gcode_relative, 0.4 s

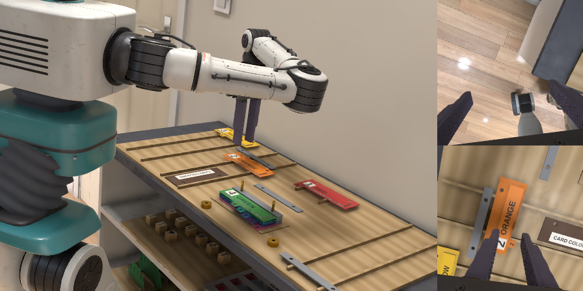R 436 -314 889, -1 0 -100, -93 37 1, 36. L 410 180 953, 0 0 -100, 0 -100 0, 128. Base. Camera -917 -775 1399, 87 34 -35, 40 -91 11

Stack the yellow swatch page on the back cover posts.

T1 G91 G1 X101.8 Y50.9 Z-11.3 A0.1 B-0.3 C-4.9 S36.3
